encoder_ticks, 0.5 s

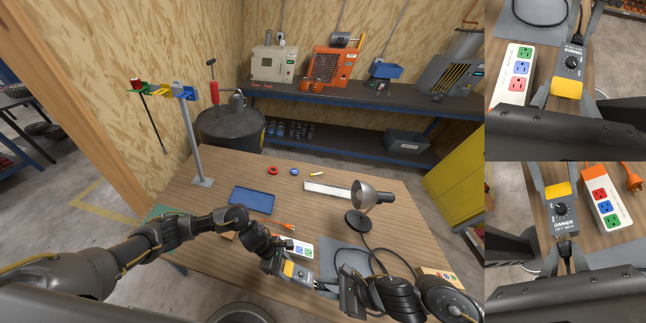R joints -2 58 -32 129 -52 -21 -141, 284 -233 57, 15 58 -80, 97 -23 1, 25. L joints 38 9 -71 97 -61 -26 -136, 319 -123 54, -17 -65 -74, -97 25 0, 49. Torso joints 831. Base. Camera 132 13 733, 73 11 -68, 16 -99 0
2020,2714,1685,3513,1456,1808,448,25,2482,2146,1238,3154,1350,1751,499,49,831,0,0,2048

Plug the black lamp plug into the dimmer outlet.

2037,2686,1673,3512,1447,1796,457,1,2473,2140,1241,3145,1368,1762,483,40,831,0,0,2048
